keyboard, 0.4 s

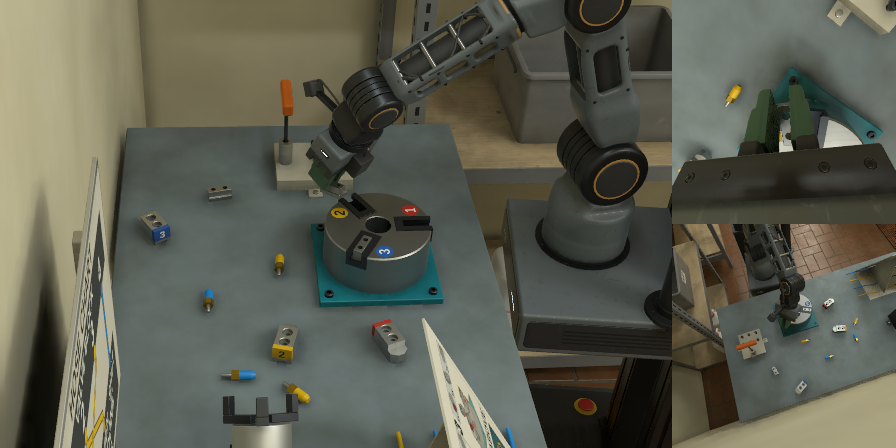R 31 1032 1408, -32 91 26, 66 2 75, 14. Base. Camera 1162, 3 63 78, 100 -5 0

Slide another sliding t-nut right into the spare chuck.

> d6 f16 w34 i5 e9 j3 x13
